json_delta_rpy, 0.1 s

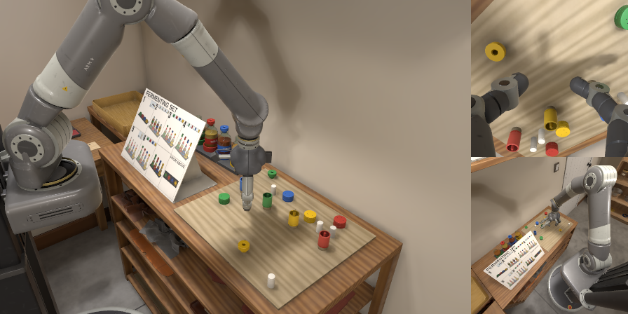R 557 -94 136, 1 3 -100, 45 89 4, 50, tips 0 -38 176, 30 122 159, 0 35 178, -30 125 157. Base. Camera 140 -897 796, 37 78 -50, 91 -42 1

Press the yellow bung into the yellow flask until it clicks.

{"arm": {"position": {"x": -10.4, "y": -18.3, "z": -6.1}}}
